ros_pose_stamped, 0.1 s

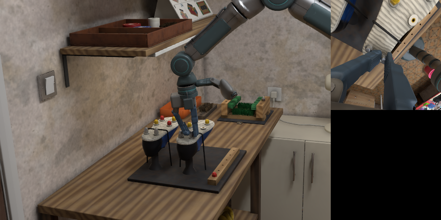R 647 -47 991, -11 -2 -99, -99 -9 11, 13. Camera 476 1542 1557, 16 -94 -29, -99 -15 -5
pose: {position: {x: 0.6474, y: -0.0469, z: 0.9914}, orientation: {x: 0.736, y: -0.675, z: -0.034, w: 0.042}}
gripper: {position: 0.0125}

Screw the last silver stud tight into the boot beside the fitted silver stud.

pose: {position: {x: 0.6476, y: -0.0437, z: 0.9891}, orientation: {x: 0.540, y: -0.840, z: -0.044, w: 0.032}}
gripper: {position: 0.0094}
